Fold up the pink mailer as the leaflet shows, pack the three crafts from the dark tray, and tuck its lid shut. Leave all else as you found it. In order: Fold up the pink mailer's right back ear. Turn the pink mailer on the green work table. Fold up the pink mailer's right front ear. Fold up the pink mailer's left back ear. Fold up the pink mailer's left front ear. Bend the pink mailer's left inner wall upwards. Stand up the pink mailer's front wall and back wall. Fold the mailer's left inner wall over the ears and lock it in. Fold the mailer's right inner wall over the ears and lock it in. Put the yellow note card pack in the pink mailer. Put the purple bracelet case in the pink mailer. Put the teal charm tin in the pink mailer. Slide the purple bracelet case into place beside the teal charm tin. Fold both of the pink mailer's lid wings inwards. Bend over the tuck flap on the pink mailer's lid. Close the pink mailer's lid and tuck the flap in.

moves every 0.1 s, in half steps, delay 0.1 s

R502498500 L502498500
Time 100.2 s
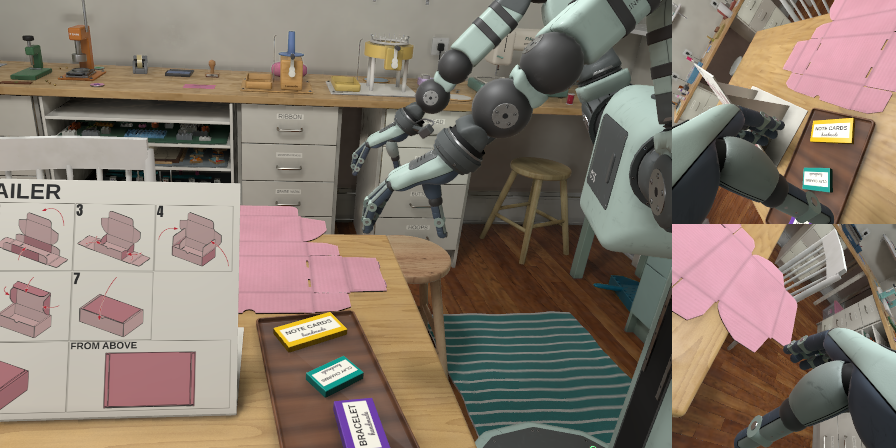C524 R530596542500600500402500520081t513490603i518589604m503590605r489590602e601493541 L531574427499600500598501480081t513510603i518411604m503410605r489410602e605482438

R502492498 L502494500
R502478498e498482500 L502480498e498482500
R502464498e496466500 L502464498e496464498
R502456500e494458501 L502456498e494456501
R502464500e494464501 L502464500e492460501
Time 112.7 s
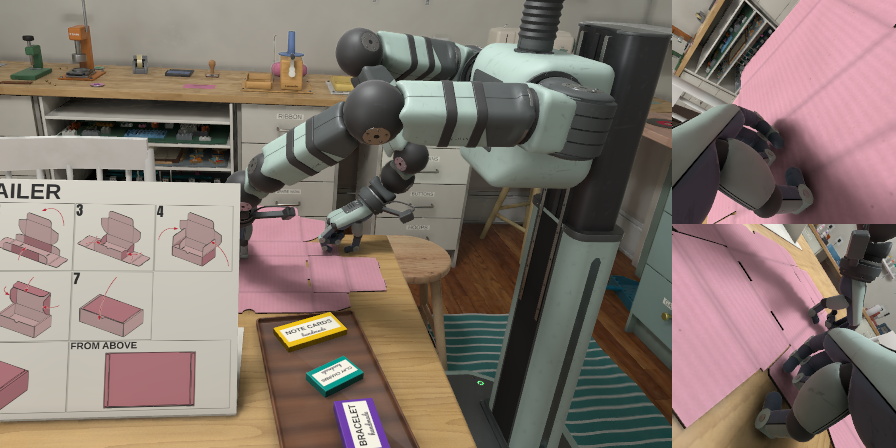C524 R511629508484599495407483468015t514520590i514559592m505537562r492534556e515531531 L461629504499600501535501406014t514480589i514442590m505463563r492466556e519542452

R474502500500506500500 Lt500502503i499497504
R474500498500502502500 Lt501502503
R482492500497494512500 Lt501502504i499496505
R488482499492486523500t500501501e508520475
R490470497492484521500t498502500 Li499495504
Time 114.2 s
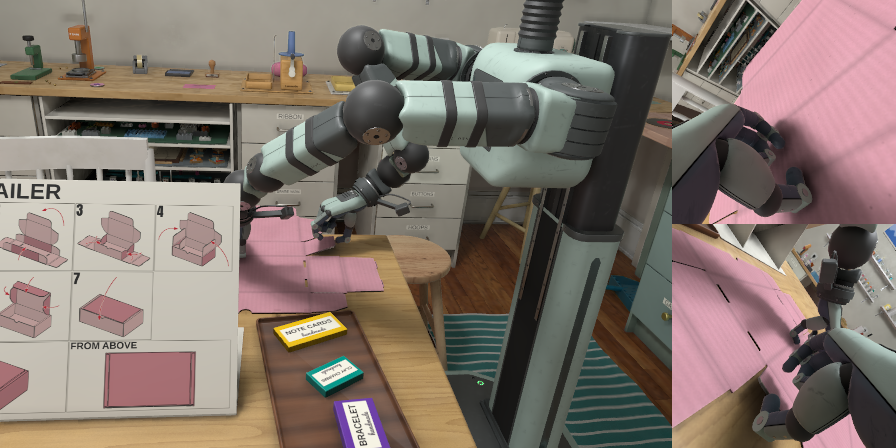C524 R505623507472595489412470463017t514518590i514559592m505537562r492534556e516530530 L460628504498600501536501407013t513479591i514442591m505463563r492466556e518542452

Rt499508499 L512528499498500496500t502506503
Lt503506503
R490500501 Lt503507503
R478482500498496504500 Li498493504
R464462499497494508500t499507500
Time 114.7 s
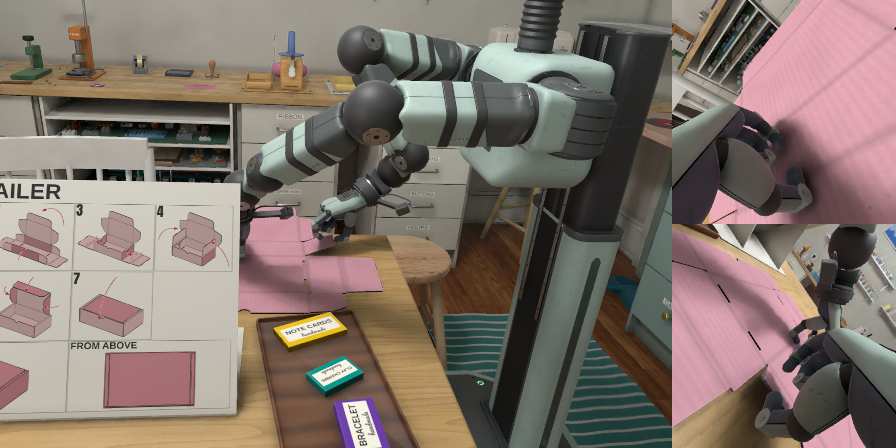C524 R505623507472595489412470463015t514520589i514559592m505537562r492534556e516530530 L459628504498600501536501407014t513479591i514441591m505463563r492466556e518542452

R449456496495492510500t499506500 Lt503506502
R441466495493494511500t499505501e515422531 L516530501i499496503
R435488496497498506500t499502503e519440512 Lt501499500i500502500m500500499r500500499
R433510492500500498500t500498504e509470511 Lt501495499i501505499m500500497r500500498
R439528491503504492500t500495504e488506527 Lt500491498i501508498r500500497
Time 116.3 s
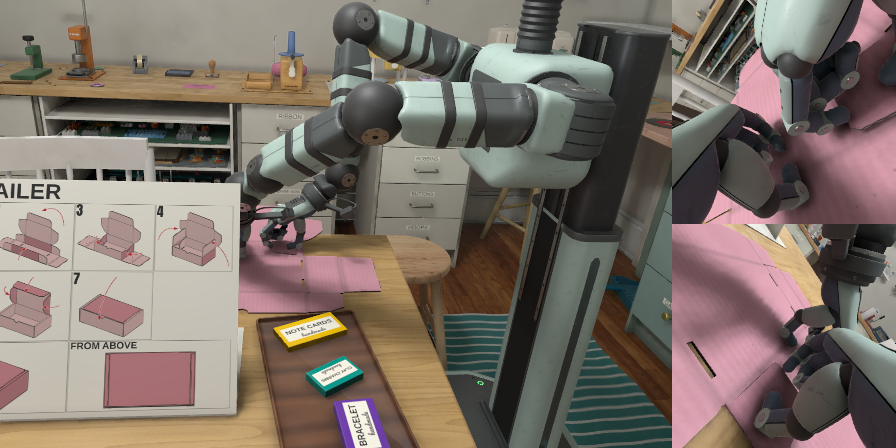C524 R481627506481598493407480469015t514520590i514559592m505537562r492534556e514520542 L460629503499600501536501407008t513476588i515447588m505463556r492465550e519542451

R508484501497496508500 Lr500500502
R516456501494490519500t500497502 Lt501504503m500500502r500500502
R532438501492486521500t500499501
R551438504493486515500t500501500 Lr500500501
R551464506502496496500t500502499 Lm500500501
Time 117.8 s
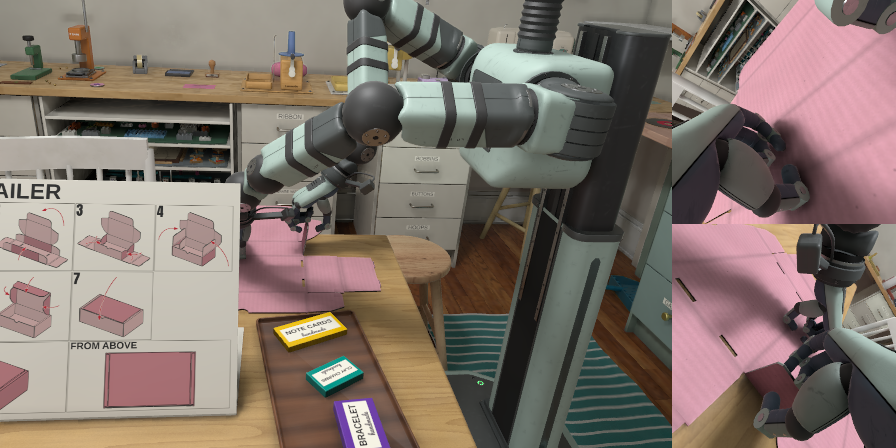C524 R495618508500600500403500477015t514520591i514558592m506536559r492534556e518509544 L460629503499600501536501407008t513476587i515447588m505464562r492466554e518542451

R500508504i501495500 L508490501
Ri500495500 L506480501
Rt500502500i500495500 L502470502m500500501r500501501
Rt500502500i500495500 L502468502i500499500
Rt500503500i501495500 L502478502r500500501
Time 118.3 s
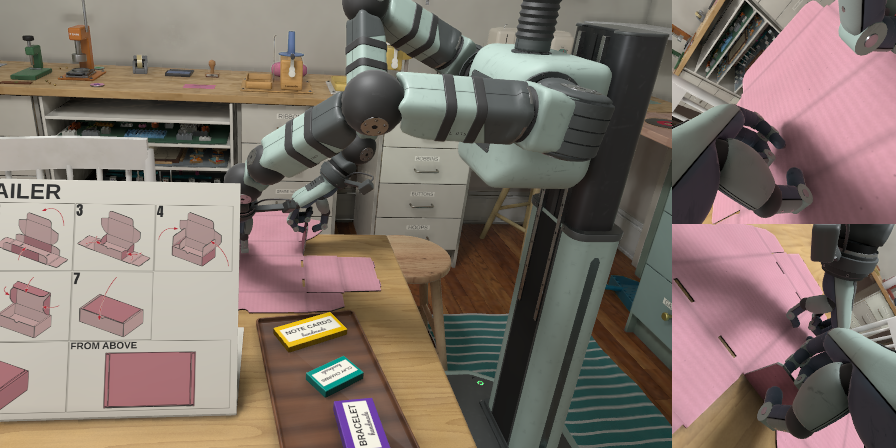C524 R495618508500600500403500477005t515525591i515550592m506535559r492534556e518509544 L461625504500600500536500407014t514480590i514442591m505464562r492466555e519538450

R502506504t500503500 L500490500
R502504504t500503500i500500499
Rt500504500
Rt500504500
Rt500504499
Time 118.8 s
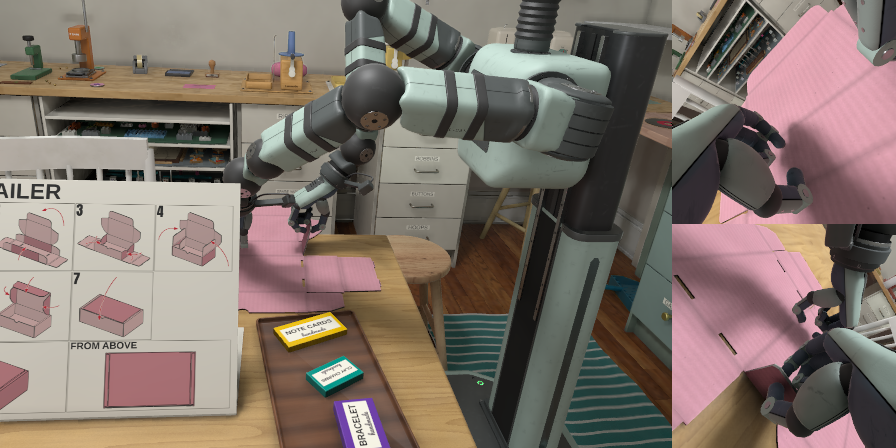C524 R495619508500600500403500477000t515530591i515548591m506536562r492534556e518509544 L461623504500600500536500407014t514480590i514441591m505464562r492466556e519535450

Rt500505499
Rt500502498i500498499
R499500510500494500500t501505496i501494497m500500498r500500498 L501500506
R496500524500488500500t501509494i502491495m500500497 L499500512500498500500
R494500543500480500500t502510494i502491495r500500497 L498498520500494500500
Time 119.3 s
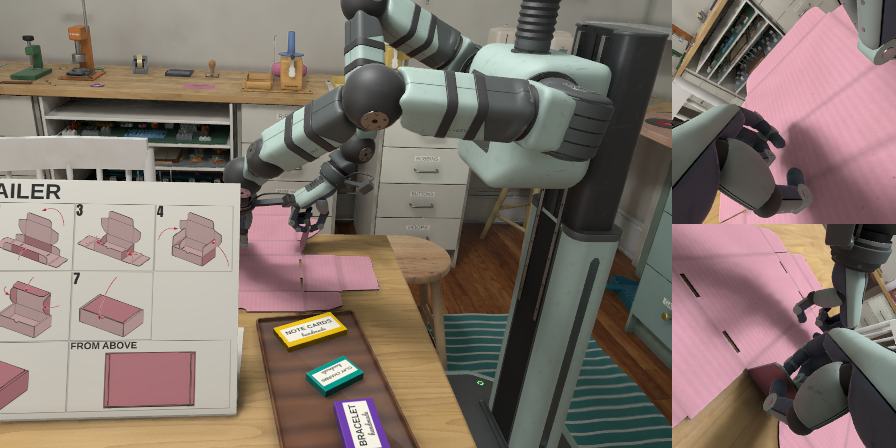C524 R495619509500600500403500474000t515533590i516546590m506536562r492534555e518509545 L461623504500600500536500407014t514480590i514441591m505464562r492466556e519535450

R489498557500472500500t501511494m500500497 L498498526500492500500
R487498561500468500500i501491495r500500498 L498500528500494500500
R485500562498466500500r500500498 L498500524500494500500
R485500558500466500500m500500497r500500498 L498498522500492500500
R483500554500466500500r500500498 L500498518500492500500
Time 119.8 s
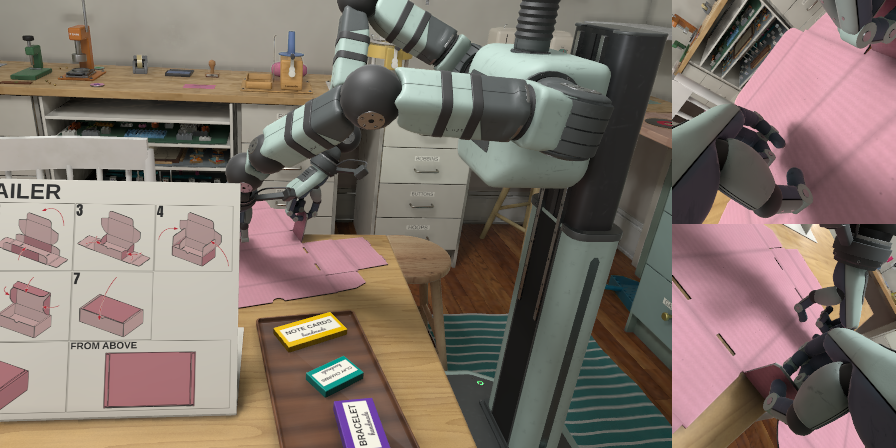C524 R491619524500600500413500450000t515533590i516545590m505538559r492534551e516508569 L459623510500600500542500409014t514480590i514441591m505464562r492466556e519537454

R482500548500466500500e511516583 L501498516500492500500
R484500546500466500500m500500498r500500498e514514573 L503498514500494502500
R484500544500466500500e513512553 L505498514500494502500
R482500542500466502500e511510537 L509500509500492500500
R481500536500466502500m500500498r500501499 L509498507500492500500
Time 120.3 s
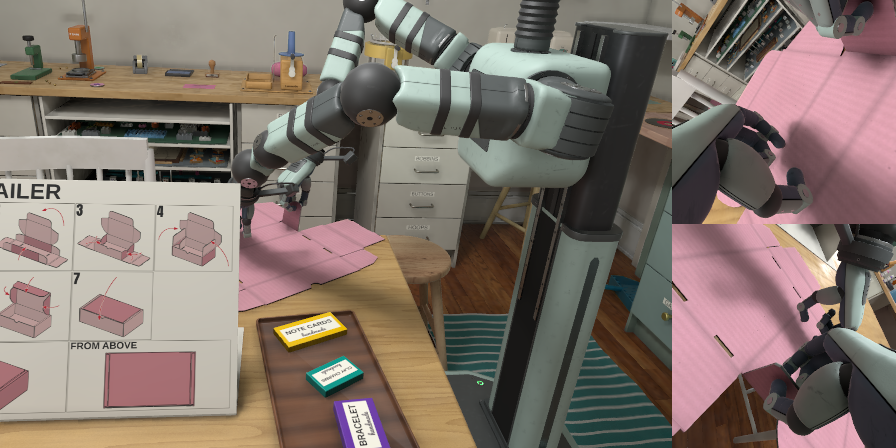C524 R486618537500600500432500427000t515533590i516545590m505539556r492534549e519510589 L460623515500600500547500412014t514480590i514441591m505464562r492466556e518536457

R483500532500466500500 L510500505500492500500
R482498528500466500500 L512498503500494500500
R484500525500466500500m500499498r500501499 L516498503500494500500
R484500521500468500500 L516498501500492500500
R486500519500468500500 L518498498500492500500
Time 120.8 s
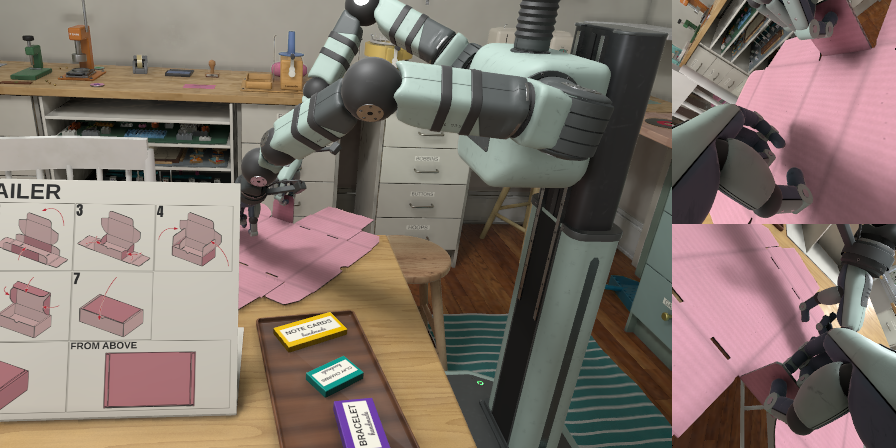C524 R480619545500600500458500409000t515533590i516545590m506538553r492535547e521513594 L462623516500600500553500415014t514480590i514441591m505464562r492466556e519534457

R485498515500466500500 L522498498500492500500
R487498511500468500500 L524498498500494500500
R489500507502468500500 L526498496500494500500
R490500505500468500500 L528498494500492500500
R492498501500468500500 L529500491500492500500e500498482
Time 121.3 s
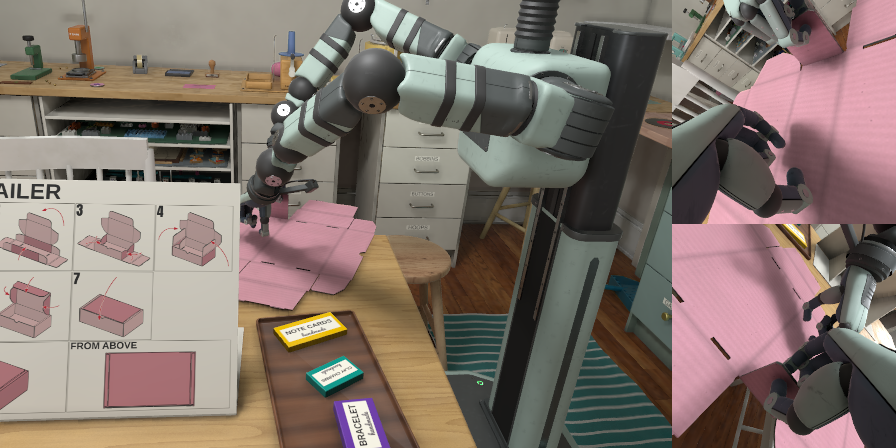C524 R476619549500600500487500401000t515533590i516545590m506538553r492536547e518516592 L468623516500600500559500419014t514480590i514441591m505464562r492466556e519531455

R492498499500466500500 L532500493500492500500e501498484
R493498495500466502500 L533498491500494500500
R497500492500468502500 L535498491500494500500
R499498490500472500500 L531498491500494500500
R501498490500480500500 L525498492502494500500
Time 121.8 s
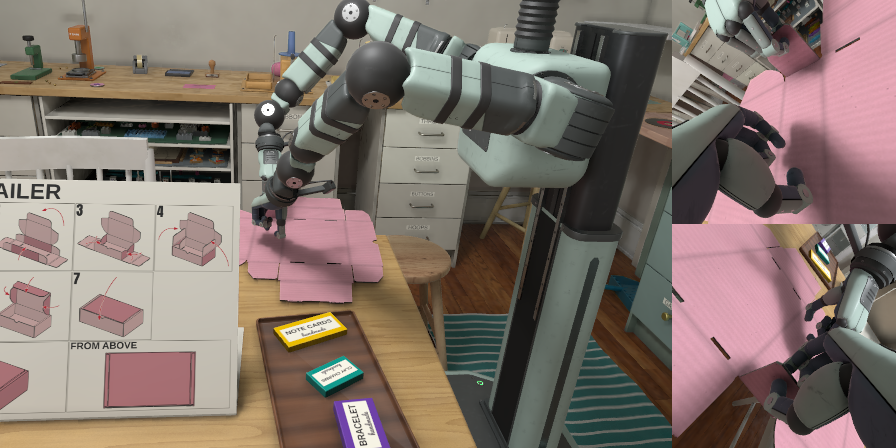C524 R474619548500600500517500401000t515533590i516545591m506538553r492536547e515519587 L476623514500600500564500423014t514480590i514441591m505464562r492466556e520528451

R501500494500488500500 L518498494
hold
hold
hold
hold
hold
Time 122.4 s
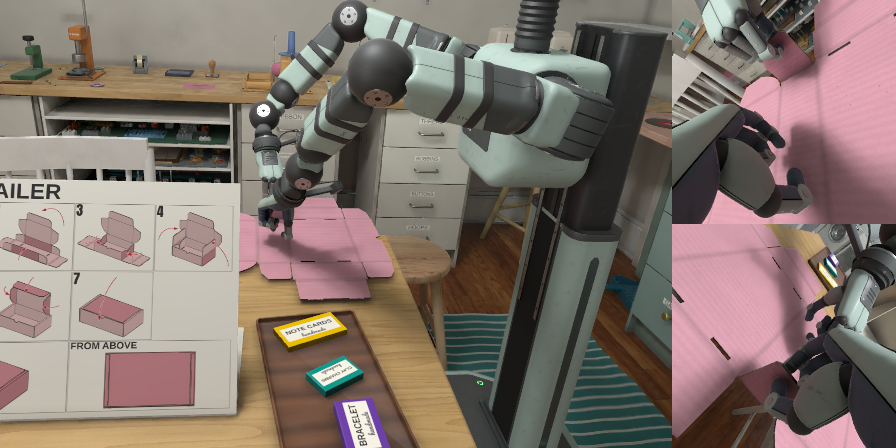C524 R474619547500600500524500403000t515533590i516545591m506538553r492536547e514521585 L478623514500600501566500424014t514480590i514441591m505464562r492466556e520527449

R502498498
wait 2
R502498498t501507496i501494497 L547500510
R502496498t500502499i500499499 L594500520
R504484498t500499500i500501500 L617498526500498500500
R504474500 L611502524e499496516
R502468500t500498500i500501500 L569524514
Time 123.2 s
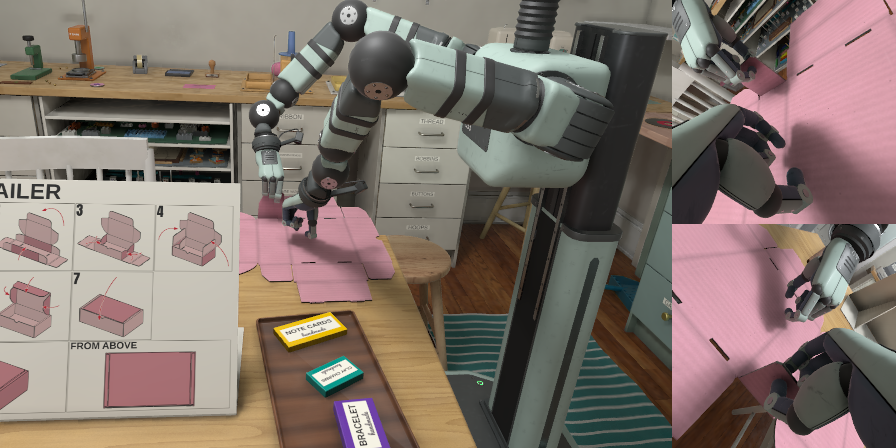C524 R474618547500600500524500403000t515533590i516546591m506538553r492536547e514520585 L494623517500600501566500425014t514480590i514441591m505464563r492466556e521524450

R504470504i500501500 L526546504
R523482528490504499500t500496500i500504500 L502546498500500500500
R545498556478508496500t500492501i499508500m500499504r500499504 L500532498
R568512562472510496500t499490500i498510500m500498506r500498505 L502524496t500501501
R579520551472510496500i499508501m500499507r500498505 L502524496i499500502
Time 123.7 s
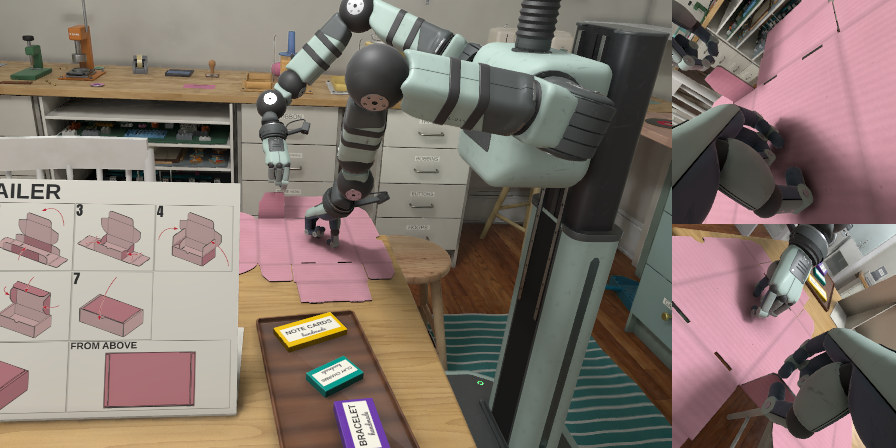C524 R479612552501600492521492403004t515528590i515551591m506537554r492535548e518517593 L502629520499600501566501425014t514479589i514441590m505464563r492466556e519529453

R584524539471510494500t499495500m500500505r500500505e543528579
R585526533471510494500t500498500m500501504 Lt501501502i500499503
R589526530472510496500 Li499499504
R589526526472510496500r500500501 Lt501501503
R590526524471510494500
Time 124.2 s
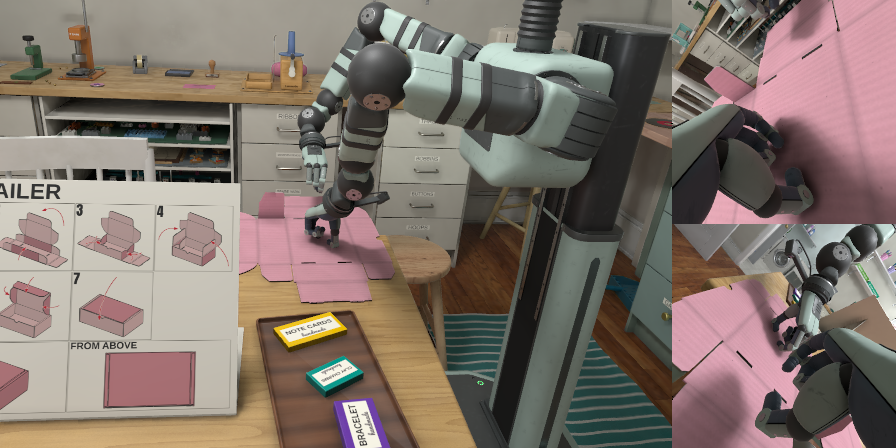C524 R501618563503594467511467406015t514520590i514559592m506537562r492534555e529524613 L502629520499600501567501425015t514480589i514442590m505464563r492466556e519529453

R584526523474508496500 Lt501501503i499497504
R553516513484504497500 Lt501501503i499497504
R518506502494502499500 Lt501501504i499497505
Li499496505
Lt501502504
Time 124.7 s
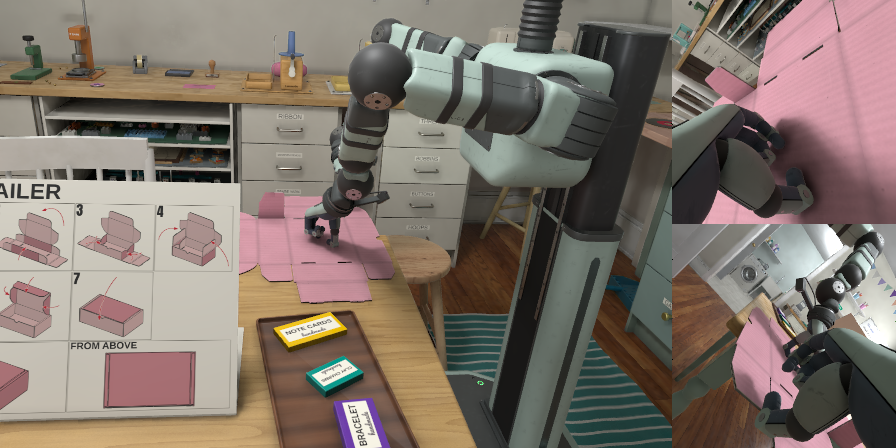C524 R518623567502587450505450414015t514520590i514559592m505537562r492534555e538532622 L502629520499600501567501425014t514480590i514443590m505464563r492466556e519529453

Li499495504
Li498494504
R498500500
Li498493505
R498500500
R498500500 Li498492505
hold
Li498491504
R500514500496500498500
R498540502486500499500 Lt502502504i498490504
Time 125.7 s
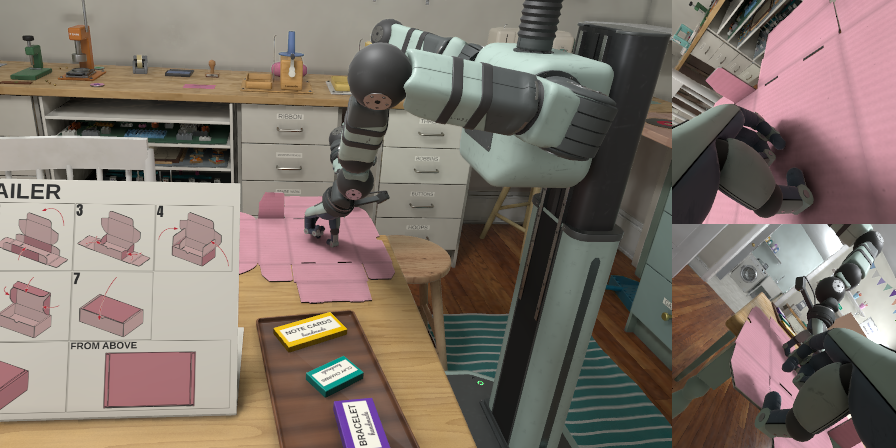C524 R517623567503587450505450414015t514520590i514559592m505537562r492534555e538533622 L502629520499600502566502425014t514480590i514443591m505464563r492466556e520529453

R500548502484500499500
R503532492
R502510478
R502498472 Li498490505
R502484476 Li498489505
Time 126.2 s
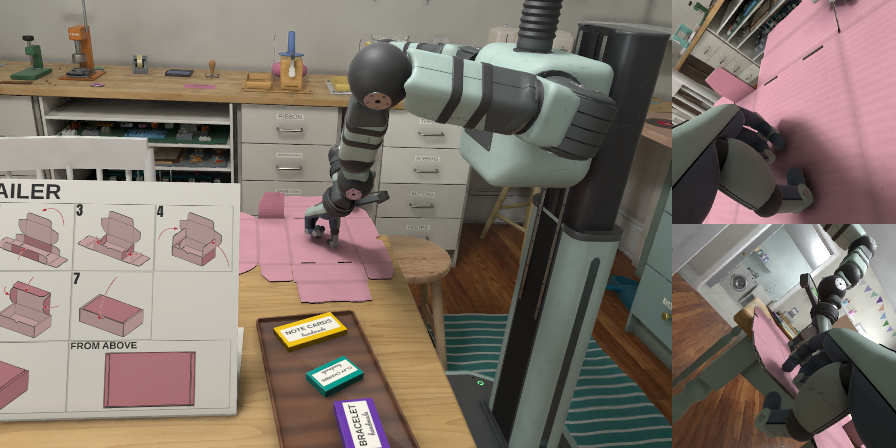C524 R518631565503582443504443418015t514520590i514559592m505537562r492534555e538545623 L502629520499600501566502425014t514479590i514442591m505464563r492466556e520529452

R501466488502500500500 Lt502504505
R501450488504500500500
R502442478508500501500e506434499 Li498489505
R505444461510498501500 Li498488505
R507452447512498499500 Lt502505504
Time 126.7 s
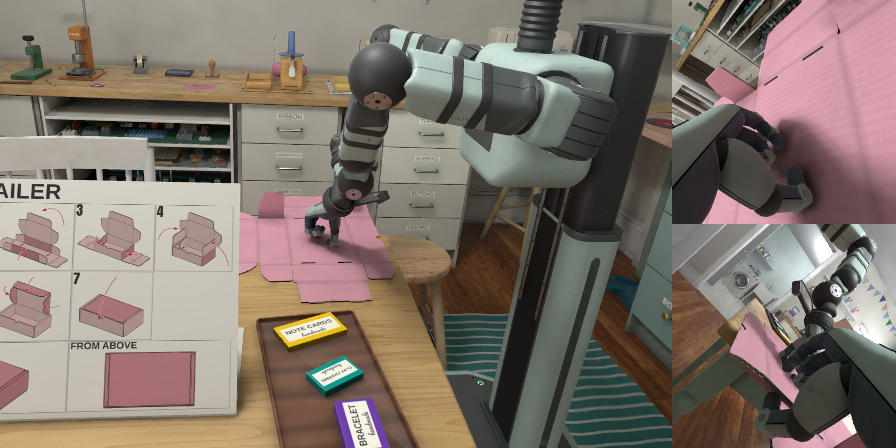C524 R518622560503584446505446416016t514520591i514559592m505537562r492534555e537534622 L502629520499600501566501425014t514479590i514442591m505464563r492466556e520529452

R509472439512500499500
R508494435512500501500
R509518437514500501500 Li497487505
R507536445522500500500 Lt502506504
R504548457532500501500
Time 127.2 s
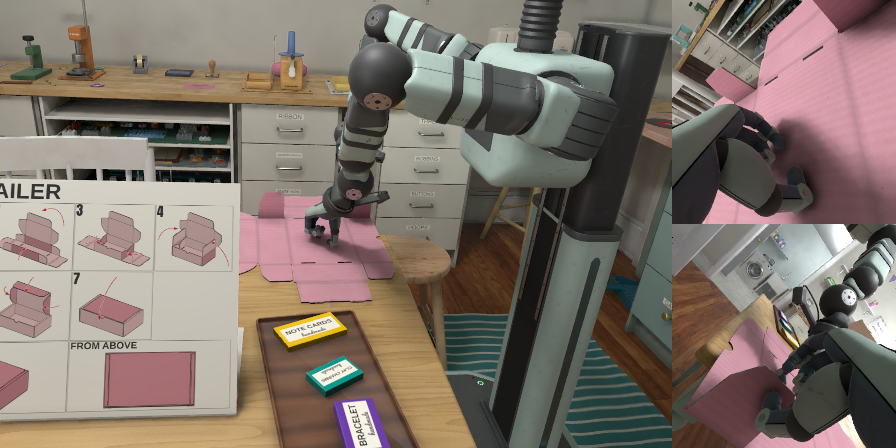C524 R520617546502590456505456411015t514520590i514559592m505537562r492534555e531524615 L502629520499600502566502425014t514479590i514442591m505464563r492466556e519529452

R502554474536500503500
R501544488530500501500t500499501
R500524496516500501500
Lt503507504i497486504
hold
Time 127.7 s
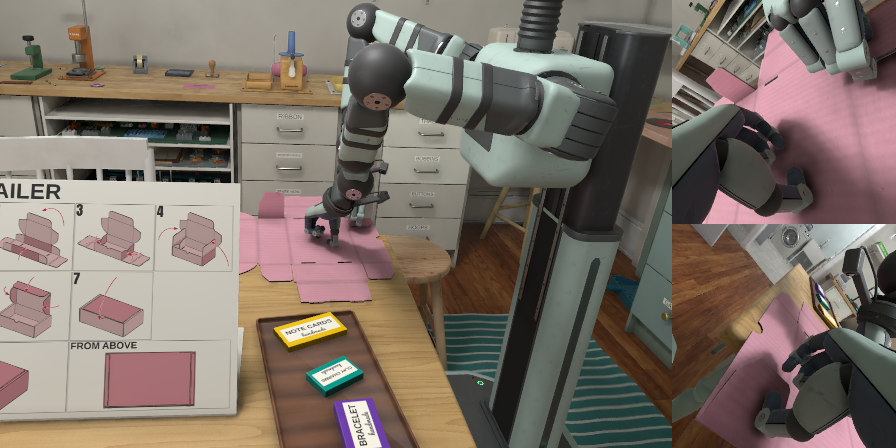C524 R521627540501598479506479402015t514520590i514559592m505537562r492534555e521523602 L502629520499600502566502425014t514479590i514442591m505464563r492466556e519529453

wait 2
Li497487505
Rt501498502
R498492504492500499500
R499466512478500498500
R496444526466500499500t500498502
R494434547466500499500t500499501 Lt502507504
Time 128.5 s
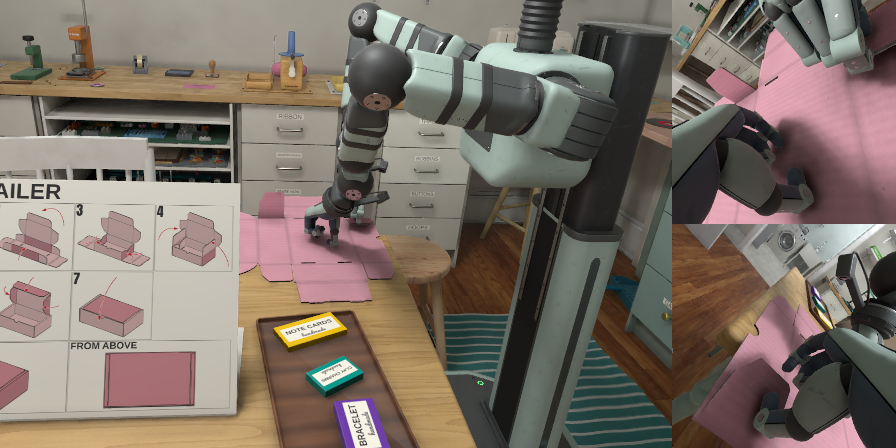C524 R521624541502596474506473404016t515519591i514559592m505537562r492534555e523523605 L502629520499600502566502425015t514480590i514440591m505464563r492466556e520529452

R486444567474500498500t499500500
R471466585484500499500t500501499 Lt502507503
R456488594492500499500
R444508591496500498500t500501499
R433524586496500498500 Li497488505
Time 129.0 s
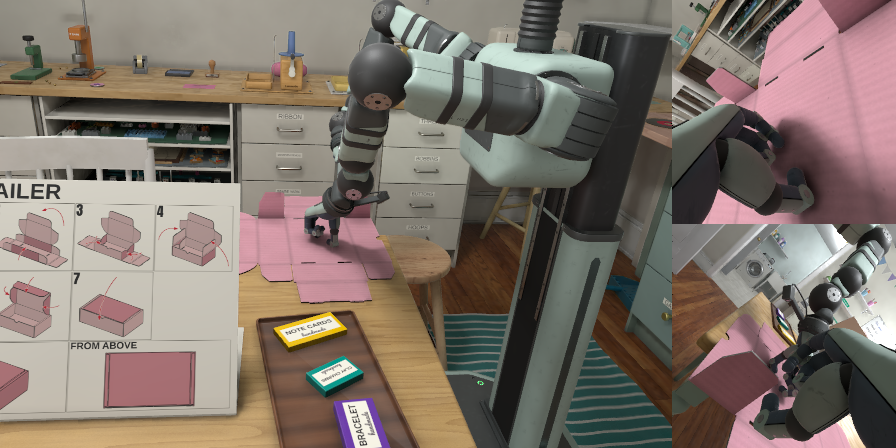C524 R515613559502589455505455411017t514519591i514559592m505537562r492534555e537521619 L502629520499600502566502425015t514480590i514441591m505464563r492466556e519529452

R427534579496500498500 Lt502506502
R426538573496500500500
R431536562496500500500
R440534553
R459524536
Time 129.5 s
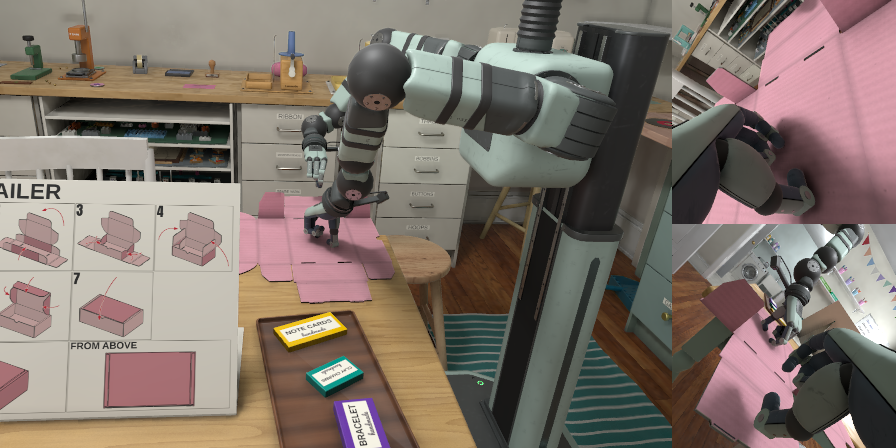C524 R497620578504587451505451413016t514519591i514559592m505537562r492534555e538541623 L502629520499600502566502425016t514481590i514441591m505464563r492466556e519529452

R483510516500502502500 Lt501504502
Lt501504501
Lt501503501i497487506
L505526493
Lt501502501
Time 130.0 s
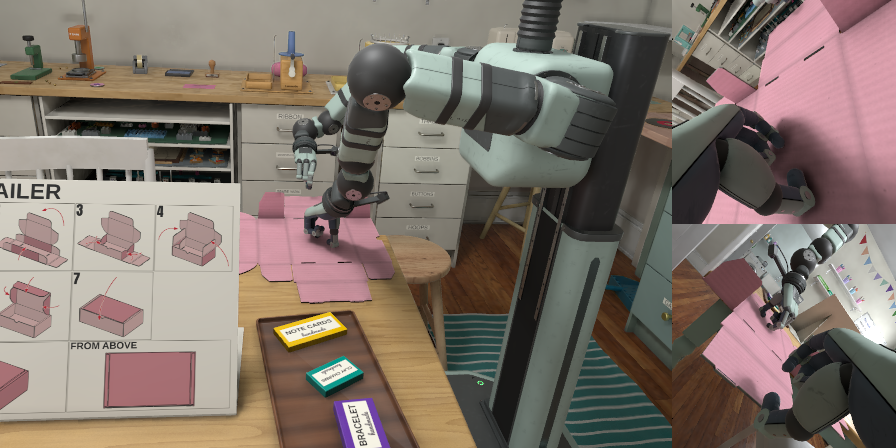C524 R492623583503587450505450413016t514519591i514559592m505537562r492534555e538548622 L502629520499600502566503425016t514481590i514441591m505464563r492466556e519529452

Lt500502500
hold
R500500498
hold
Lt500502501
hold
R500510498496500500500
R500530496488500499500
R500546496484500497500 Li497487506
R503536490490500499500
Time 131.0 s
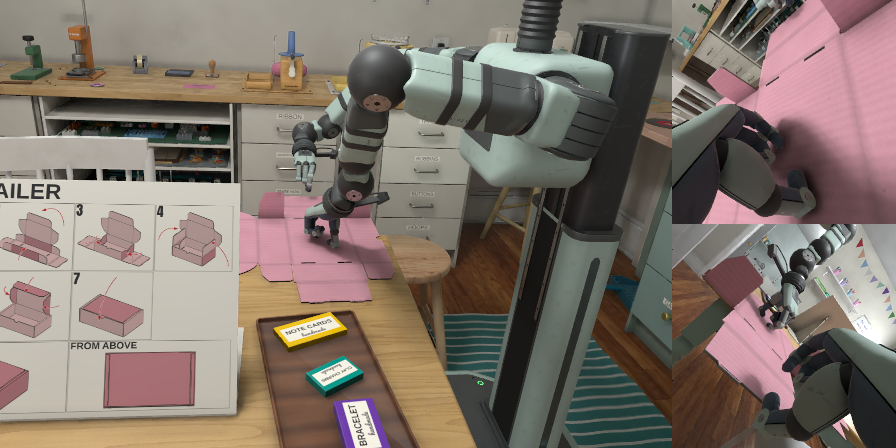C524 R492626582503585447505447416016t514519591i514559592m505537562r492534555e538554622 L502629520498600503566503425017t514482589i514441591m505464563r492466556e519530452

R504516478 Lt500503501
R505500463
R504492459
R504476472
R503460486
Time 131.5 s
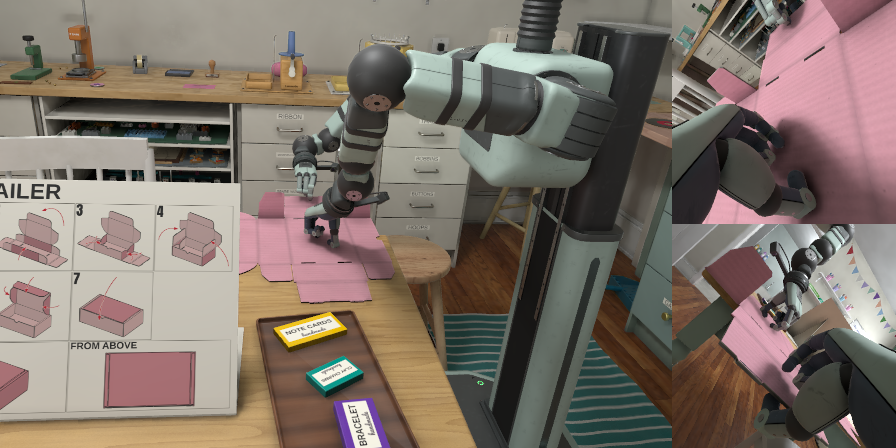C524 R493630576503582443505443418016t514519591i514559592m505537562r492534555e537558620 L502629520499600503567503425018t514483589i514441591m505464563r492466556e519530452

R501456490508500499500e501436512 Lt499503500
R501462486518500500500t500501500
R501466484522500502500
R502464482520500500500 Lt501503500
R505442467506500499500t500502499 Lt500503500
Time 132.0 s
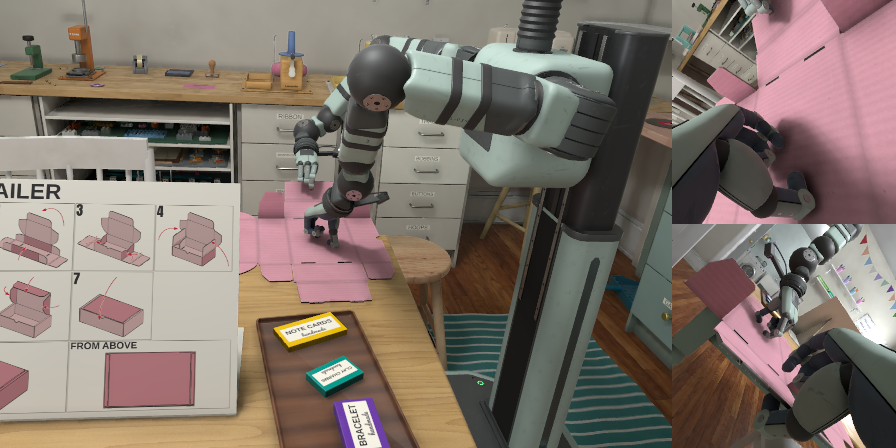C524 R493621573503588452505452413017t514519591i514559592m505537562r492534555e536540622 L502629520499600502567503425018t513483589i514441591m505464563r492466556e519530452

R507420447490500499500
R510420429492500499500 Lt500504500
R509438425502498500500 Lt501504500
R504456455514498501500
R499466494520500500500t500502499 Lt501504500
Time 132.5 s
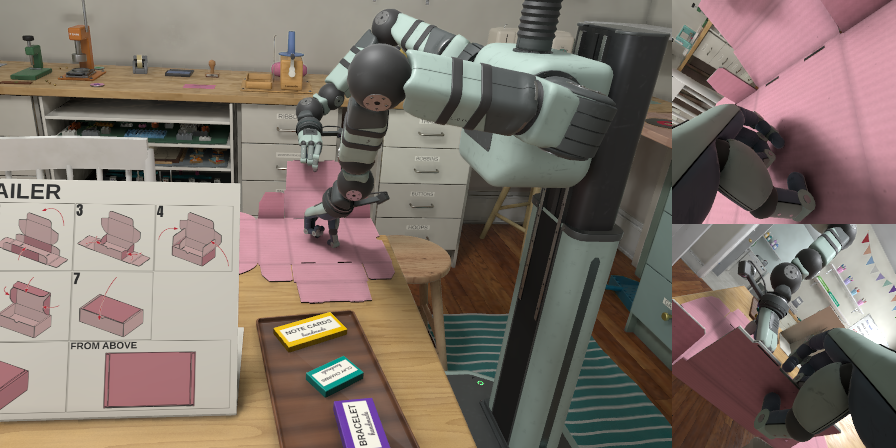C524 R496604559503588453505453412016t514519591i514559592m505537562r492534556e538525620 L502629520498600502567503425019t513484589i514441591m505464563r492466556e519530452

R498464518522500502500
R498464518522502500500 L505520493i497486506
R498480476522514494500 L505494490t502505501
R498504430517528490500 L501468484496502498500t502504500
R490526411515536491500t500499501 L472456460504514502500t501497500
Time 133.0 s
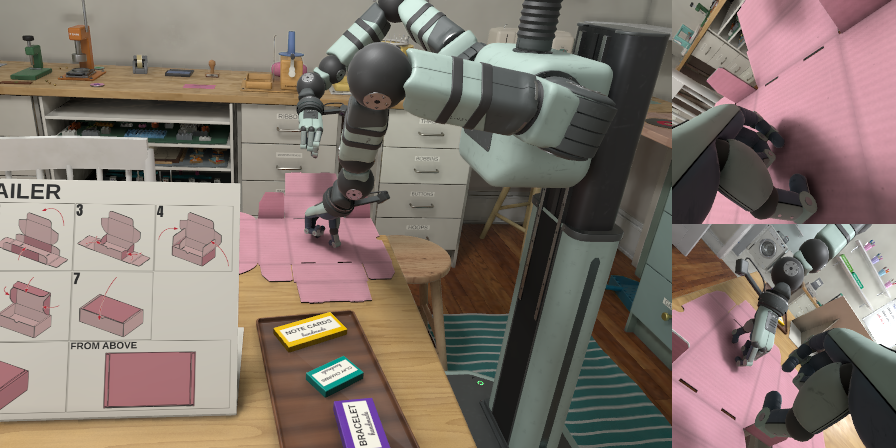C524 R495596559502595470501470405015t514521590i514559592m505537562r492534555e540511616 L502628520499600501566502425024t514487590i513437594m505464563r492466556e520528452

R482538413515536491500 L450456432512526505500t500494500i501507497e519484402
R473550418517538488500 L440470409517532509500t500494500i502512496
R463556427515538491500 L445486402517532509500t499495500i502511496
R457564440515538491500 L453496398517534509500i501506497
R455566448515536491500 L461506399517534509500
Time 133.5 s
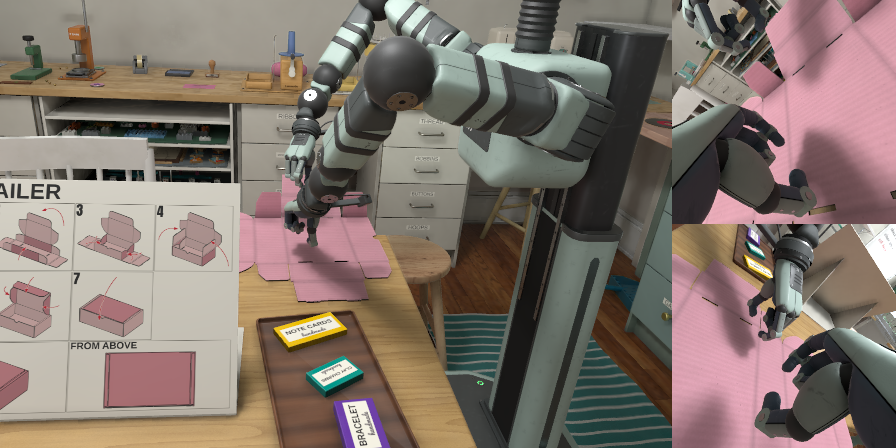C524 R489607537504599484467486407015t514520591i514559592m505537562r492534555e527511602 L491620502496599511549512413018t515482590i513439593m505464563r492466556e525525431

R453568450515536491500 L471520396517532509500
R454568456513534491500 L479528401515530509500
R471566472508522495500 L490520437508520505500
R491560491e478550480 L500506478
R502546504500502502500e488542497
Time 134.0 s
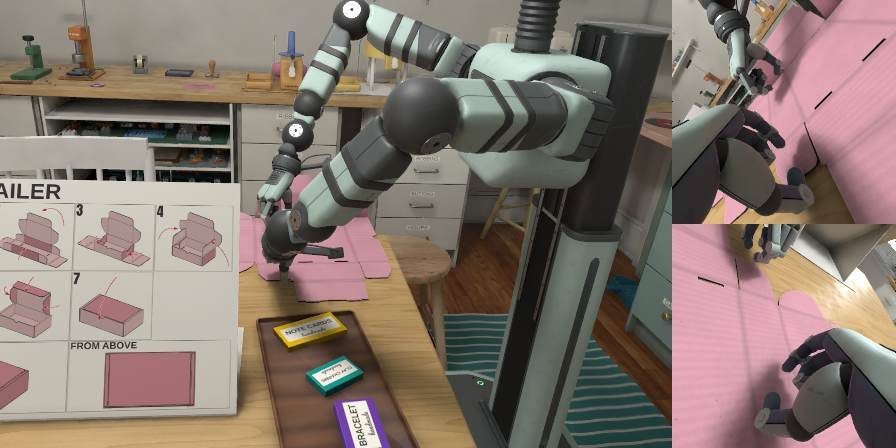C524 R478625525509599494441500419015t514520591i514559592m505537562r492534555e514521584 L483624478494597525523526406015t514480590i514441591m505464563r492466556e531534417

R503530506 L505498506500500500500
R505522506502500500500
Ri499500501
hold
Rt500499502
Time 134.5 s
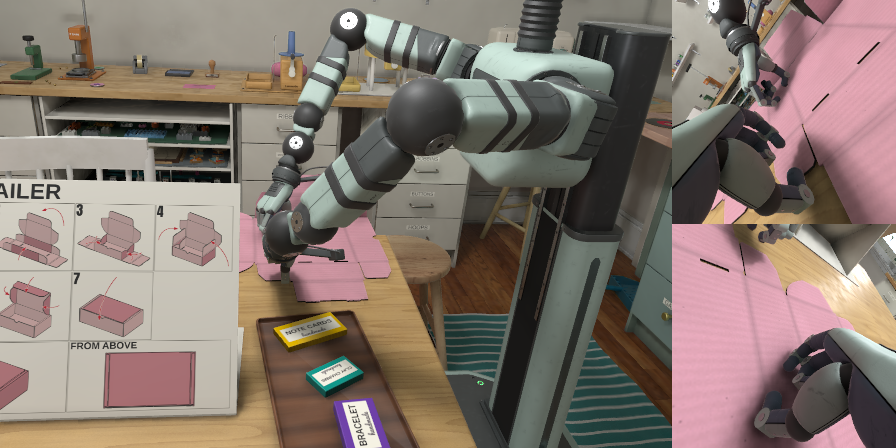C524 R478629525508599493440499420015t514520589i515559591m505537562r492534555e512526584 L484624478494596526522526406015t514480590i514441591m505464563r492466556e531534417

hold
hold
Ri499501502 L496500500
L496502500
Rt500499503 L496502502
Ri499501503
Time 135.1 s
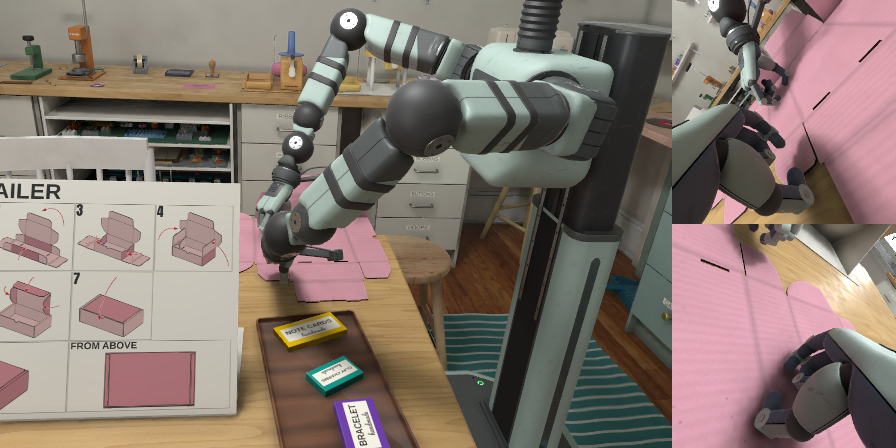C524 R478629525508599493440499420015t514520589i514559590m505537562r492534555e512526584 L483624478494597525522526406015t514480590i514441591m505464563r492466556e530535417

Rt500498503
hold
Rt500499503 L498506500
Ri499502503 L496516502
L494524505
Rt500499503i498503502 L492526505
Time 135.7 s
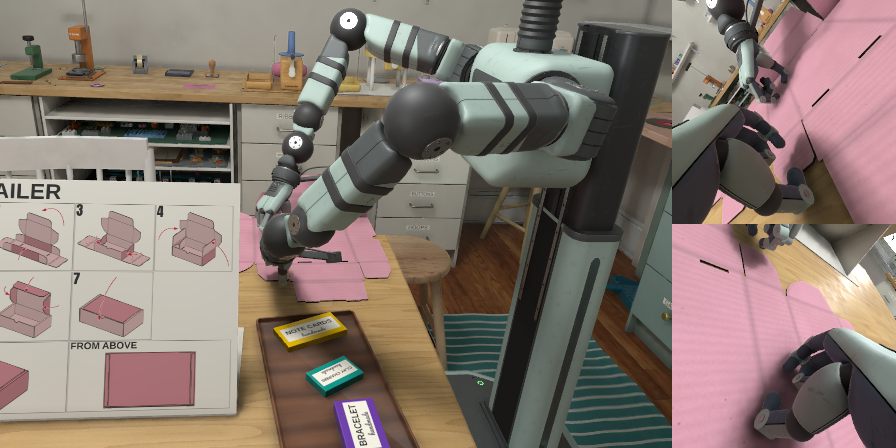C524 R478629525508599493440499420015t514520590i514558591m505537562r492534555e512526584 L483625478494597525523526406015t514480590i514441591m505464563r492466556e530536418

L494520503
L498512500
Ri499504503
hold
Rt501499504 Lt498499501
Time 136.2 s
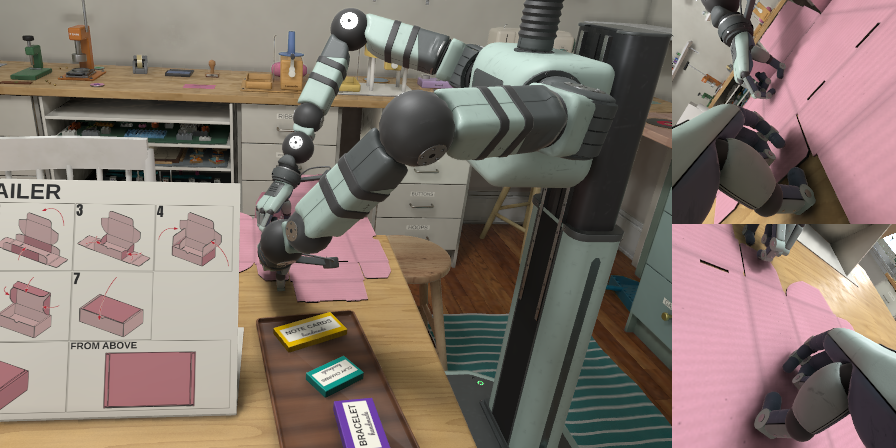C524 R478629525507599493440499420015t514520590i514558591m505537562r492534555e512526584 L482628479494597525523526406016t515481590i514441591m505464563r492466556e529538419

L498512504496500498500
L497510512488500497500
Ri499505503 L496508522486500495500
L496506526t499500501
Ri498505502 L498500522508500501500
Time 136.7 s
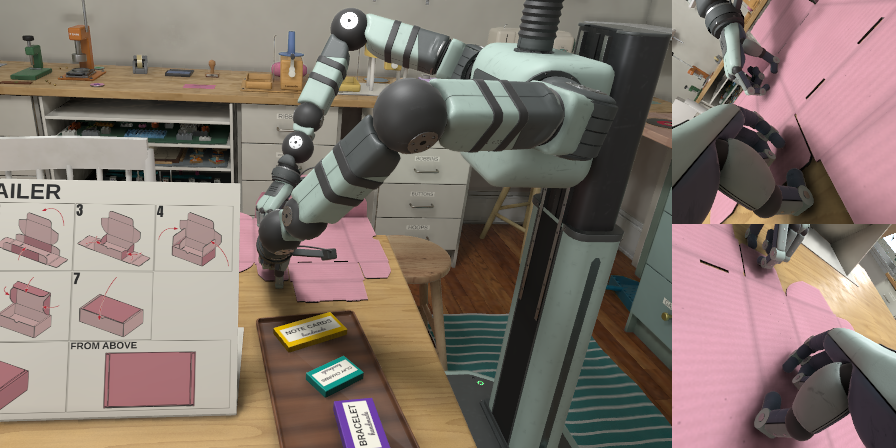C524 R478629525508599493440499420015t514520590i514558591m505537562r492534555e512526584 L481628481496599516524517404016t513481590i514441591m505464563r492466556e527536423

Rt501498503 L500490518525502506500e510532475
L499478516531502507500t500496500e517534464
Ri498506503 L500466518529500506500
Rt501499504i498506503 L500466520520500504500t501493497
L500480518510502503500t502491496
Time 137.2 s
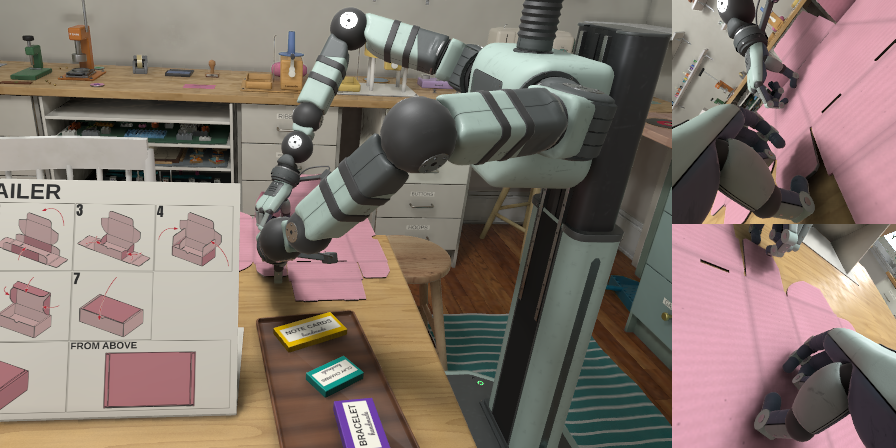C524 R477629525508600494440500420016t514519590i514558591m505537562r492534555e512526584 L481623483492594534523535409021t512486593i514441591m505464563r492466556e530540418

Ri498506503 Lt502490496
Ri498506503 Lt503490496
Rt502499504i498507503 Lt503489496
hold
hold
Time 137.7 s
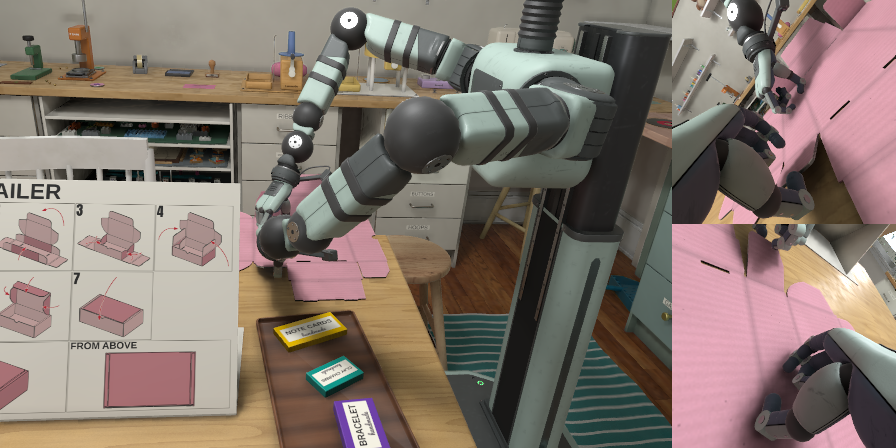C524 R477629525507600494440499420016t513519590i514558591m505537562r492534555e512526584 L480622483491593536522537410017t513482589i514441591m505464563r492466556e530539416

Rt503500503 Lt503492500
hold
Lt503494502
Rt504501503 L502496522504502500500
L497476536512502501500
